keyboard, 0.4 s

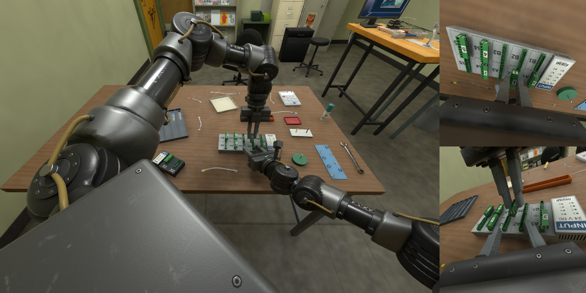R 134 507 447, -32 32 89, 95 11 30, 49. L 138 473 493, -1 96 -26, 100 0 -4, 14. Camera 549, 0 74 67, 100 0 0

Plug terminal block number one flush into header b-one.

L> d46 f8 w25 x14
